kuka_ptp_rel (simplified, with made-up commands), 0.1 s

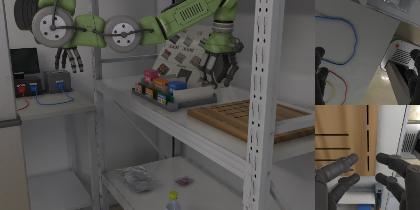R joints 16 -16 87 44 76 -156 -126, 487 -274 135, 2 14 -99, -100 -2 -2, 26, tips 18 -21 147, 18 21 146, -18 20 146, -18 -21 147. L joints 65 -36 92 52 54 -139 97, 239 525 81, 0 0 -100, 32 -95 0, 126, tips 18 74 147, 18 -74 147, -18 -74 147, -18 74 147. Torso joints 826. Base. Camera -166 -1137 359, 45 85 -27, 89 -46 -1

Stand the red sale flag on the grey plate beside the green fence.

R: PTP_REL {A1 2.76, A2 2.68, A3 -1.64, A4 -1.25, A5 0.37, A6 -0.53, A7 -2.33}
R: GRIP(26.4)
